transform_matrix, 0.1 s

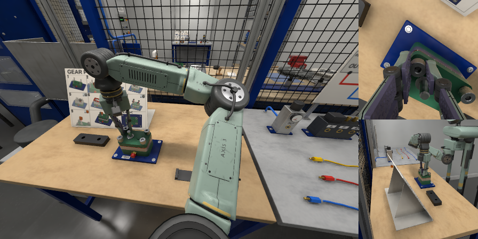R 554 299 961, 0 1 -100, 59 -80 0, 20. Base. Camera 240 16 1296, 76 14 -63, 18 -98 0
matrix: 0.805 0.593 0.003 0.554 0.593 -0.805 0.006 0.299 0.006 -0.003 -1.000 0.961; gripper: 0.020
base: 0.000 0.000 0.000

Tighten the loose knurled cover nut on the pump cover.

matrix: 0.996 0.085 -0.003 0.553 0.085 -0.996 0.005 0.298 -0.003 -0.005 -1.000 0.960; gripper: 0.017
